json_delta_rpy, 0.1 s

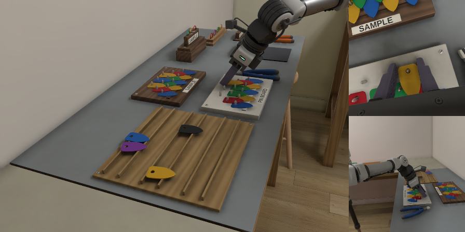R 711 -155 832, 51 -9 -85, -16 -99 1, 33. Camera 598 741 1230, 26 -83 -50, -96 -28 -4

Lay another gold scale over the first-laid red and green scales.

{"arm": {"position": {"x": 0.0, "y": -0.1, "z": 0.0}, "rotation": {"roll": 0.2, "pitch": 0.0, "yaw": 0.0}, "grip": 0.39}}
